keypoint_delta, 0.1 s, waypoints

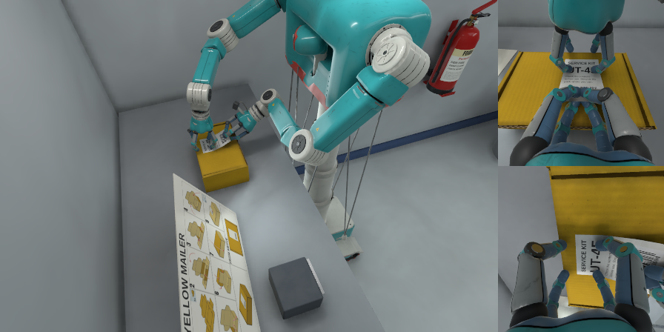R -219 788 815, -11 99 -5, 88 7 -48, 59, tips 0 -36 123, 36 0 123, 0 36 123, -36 0 123. L -130 780 841, -83 50 -26, -55 -62 56, 0, tips 0 7 122, 7 0 122, 0 -6 123, -6 0 123. Base. Camera 891, -4 75 66, 100 6 0

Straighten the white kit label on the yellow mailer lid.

R500502501504502496496500500t500500499i500500500m500500500r500500500 L500500500t500488493i484502491m500523483r519500487
